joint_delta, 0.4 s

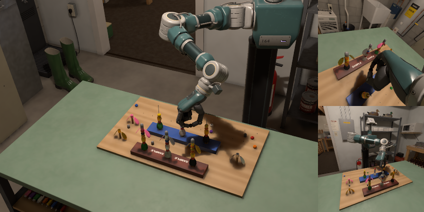R joints 107 51 -111 92 -119 87 -57, 634 -328 136, 26 6 -96, 24 -97 0, 2, tips 18 33 107, 18 57 108, 7 45 65, -10 41 58, -22 41 52. Torso joints 623. Base. Camera 1659 -247 1054, -77 -14 -62, -13 99 -6

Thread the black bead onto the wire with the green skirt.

R551647502581481508416498t500502498i501496497m500500500r500500500l500500500 B500500500
